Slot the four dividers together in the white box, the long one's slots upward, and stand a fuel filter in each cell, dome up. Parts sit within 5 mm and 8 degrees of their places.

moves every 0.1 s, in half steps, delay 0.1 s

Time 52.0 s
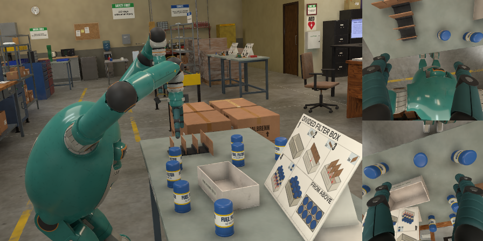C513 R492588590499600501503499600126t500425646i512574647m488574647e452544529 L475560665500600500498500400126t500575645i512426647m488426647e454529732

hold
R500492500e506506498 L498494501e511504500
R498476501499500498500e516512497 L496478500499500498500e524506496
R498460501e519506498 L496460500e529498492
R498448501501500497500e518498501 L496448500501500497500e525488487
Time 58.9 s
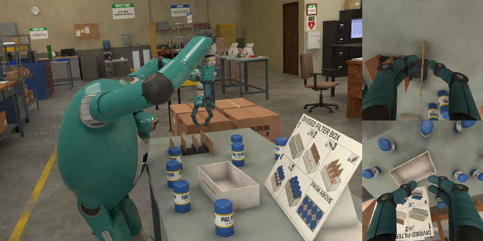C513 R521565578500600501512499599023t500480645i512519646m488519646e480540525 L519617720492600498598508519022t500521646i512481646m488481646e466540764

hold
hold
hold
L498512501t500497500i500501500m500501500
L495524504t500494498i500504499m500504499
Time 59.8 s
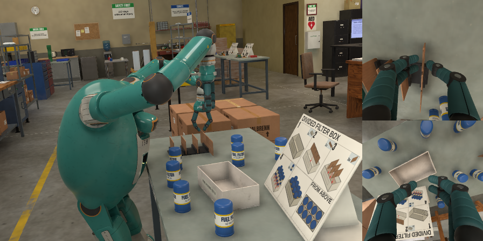C513 R521565578500600501512499599023t500480645i512519646m488519646e480540525 L518625720491600499598509518012t500515645i512485646m488485646e468542764

L500516500t500495500i500505500m500505500
Lt500495500i500505500m500505500
L500500500t500496500i500505500m500505500
Lt500495500i500505500m500505500
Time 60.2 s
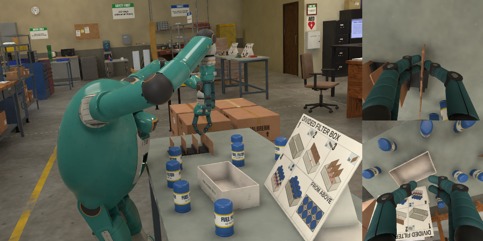C513 R521565578500600501512499599023t500480645i512519646m488519646e480540525 L518628720492600499598509518003t500510645i512490647m488490647e468543764

R499502503500498500500 Lt500499500i500501500m500501500
R497508519500490500500e505496507 Lt500496498i500503498m500503498
R495518539500480500500e507488512 L500496500t500492496i500506497m500506497
R494526557500472500500e511482521 L500480500t500489494i500508496m500508496
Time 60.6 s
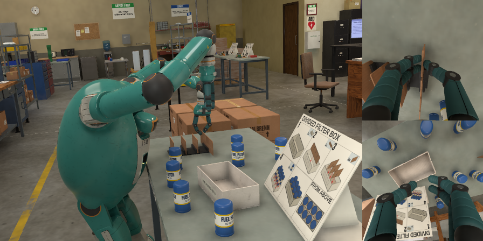C513 R521566579500600501509499600023t500480645i512519646m488519646e481540525 L518628720492600499598508518000t500509646i512491647m488492647e468543764

R493530569503466501500e512476528 L501458502t500490495
R490530572503462501500e516480532 L501434502502500495500i500508497m500508497
R492534571502462499500e525498537 L501416502503500492500
R492534573502464499500e533512540 L505402502503500488500
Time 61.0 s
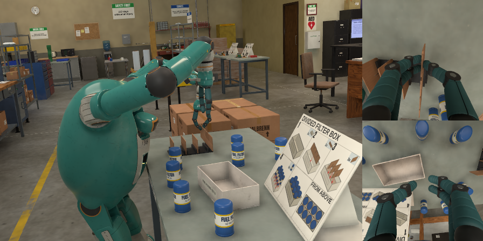C513 R520572593499600501485498599023t500480645i512519646m488519646e483535531 L518619721493600499598507518000t500508645i512492646m488492646e465541765

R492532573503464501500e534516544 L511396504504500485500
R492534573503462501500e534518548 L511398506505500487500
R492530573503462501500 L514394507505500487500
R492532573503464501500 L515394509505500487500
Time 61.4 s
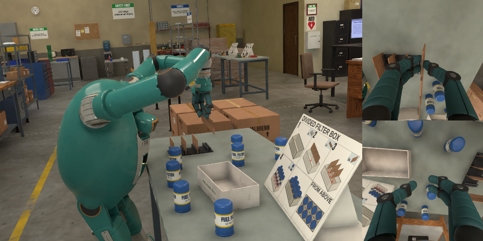C513 R518579609498600502458497591023t500480645i512519646m488519646e491538541 L520597721503600503598496518000t500508645i512492646m488492646e459537766

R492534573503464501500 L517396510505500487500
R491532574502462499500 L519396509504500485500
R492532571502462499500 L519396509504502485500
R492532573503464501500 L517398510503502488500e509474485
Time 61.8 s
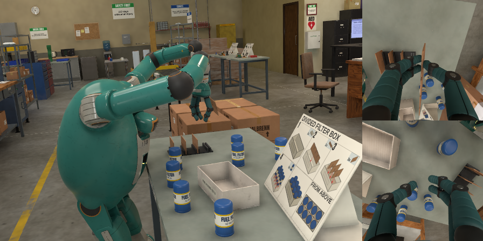C513 R517586625497600503434496575023t500480645i512519646m488519646e497543553 L524574723514599506597485518000t500508645i512492646m488492647e459534765

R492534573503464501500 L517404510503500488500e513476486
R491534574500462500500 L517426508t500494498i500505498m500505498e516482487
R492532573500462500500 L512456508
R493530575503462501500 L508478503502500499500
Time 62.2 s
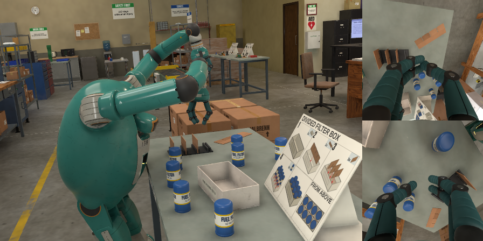C513 R515594641495600502416495554023t500480645i512519646m488519646e501547568 L528554725522597508596477517000t500503643i512496645m488496645e462530762

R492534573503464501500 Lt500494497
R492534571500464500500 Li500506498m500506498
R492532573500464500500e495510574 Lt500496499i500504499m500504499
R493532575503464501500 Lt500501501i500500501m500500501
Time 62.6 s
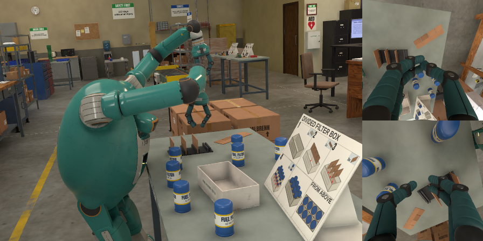C513 R513602658493600501404494526023t500480645i512519646m488519646e501552588 L529551726522597509596477517000t500503643i512496646m488496646e463529761

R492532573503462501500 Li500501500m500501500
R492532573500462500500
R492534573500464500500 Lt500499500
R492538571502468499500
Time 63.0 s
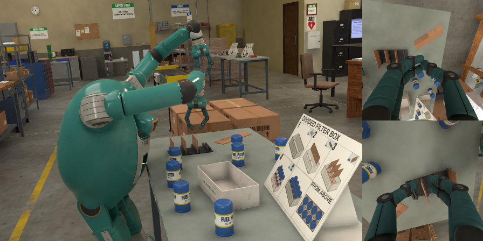C513 R511609675492600499400492498023t500480645i512519646m488519646e497556605 L529551726522597509596477517000t500505645i512495646m488495646e463529761

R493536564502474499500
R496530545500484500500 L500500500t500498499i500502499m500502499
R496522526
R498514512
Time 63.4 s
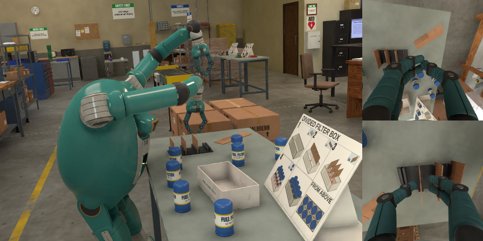C513 R510616686492600498402491482023t500480645i512519646m488519646e491560617 L529551726522597509596477517000t500504645i512495646m488495646e463529761

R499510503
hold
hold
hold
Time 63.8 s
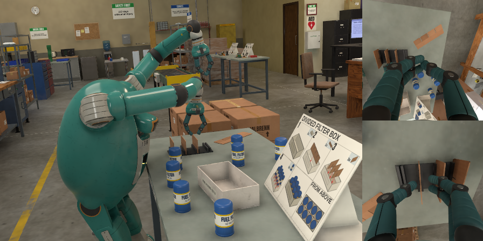C513 R510618687492600498402492482023t500480645i512519646m488519646e491561617 L529551726522597509596477517000t500504645i512495646m488495646e463529761

L511514504498486501500t500503500i500498500m500498500
L522530510499472503500t500520503i500481502m500481502
L530538513497466503500t500533503i500464502m500466502
L531540515497464503500t500536501i500462500m500462500
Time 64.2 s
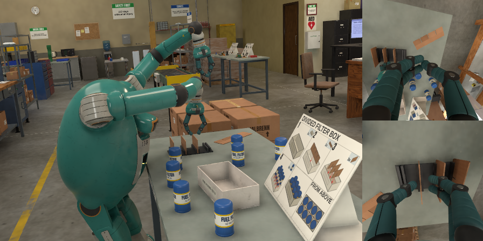C513 R510618687492600498402492482023t500480645i512519646m488519646e491561617 L531554727520597510594478527000t500509645i512492647m488492647e464529761

L530540513497462503500t500530498i500470498m500470498
L530540513497462503500t500518498i500484498m500483498
L531542515497462503500
L531542515497462503500
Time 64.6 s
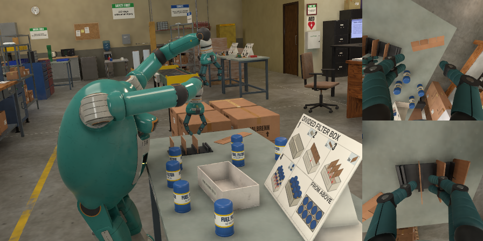C513 R510618687492600498402492482023t500480645i512519646m488519646e491560617 L537563730514598513583481552075t500547646i512454647m488454647e469530759

L530542513496462502500
L530542513496462502500e520504491
L531540515496462502500e521502489
L532540514496462502500e523504488
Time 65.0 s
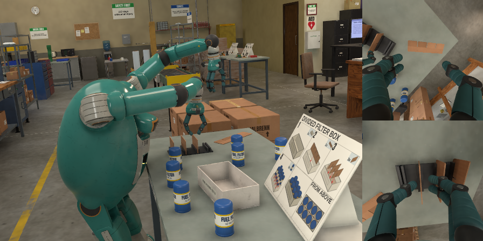C513 R510618687492600498402492482023t500480645i512519646m488519646e491560617 L545573734508599513562485577081t500550646i512452647m488452647e474532757

L531544515496462502500
L530542513496462502500
L530538513496462500500
R500500500 L528542514496462500500
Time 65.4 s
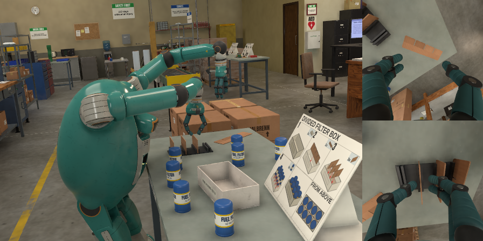C513 R510618687492600498402492482023t500480645i512519646m488519646e492561617 L551582737503599512538488592081t500550646i512452647m488452647e480534754

L528544514496462500500
L527544512496462500500
L525544513496462500500
L525544513497462499500
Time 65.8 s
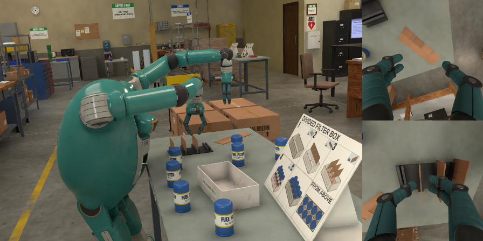C513 R510618687492600498402492482023t500480645i512519646m488519646e491561617 L556591739500600509514491599081t500550646i512452647m488452647e484537752

L524546511497462499500
L522546510495462498500
L520548511495462498500
L518548512497462497500
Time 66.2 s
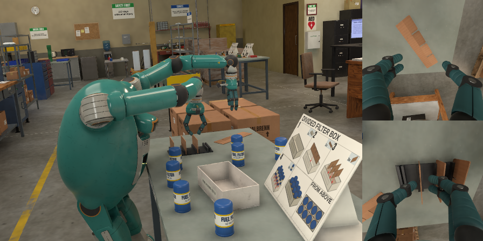C513 R510618687492600498402492482023t500480645i512519646m488519646e491561617 L562602742498600505481494598081t500550646i512452647m488452647e490542749

L517550508497462497500
L516550506497462497500
L514550507497462497500
L511550506497464497500
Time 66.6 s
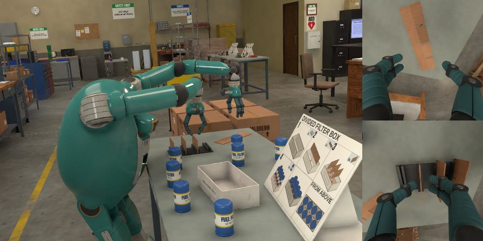C513 R510618687492600498402492482023t500480645i512519646m488519646e491561617 L565613744498600502454497589081t500550646i512452647m488452647e493547748

L509554505497466497500
L508556503497468497500
L505548502499480498500
L503536501
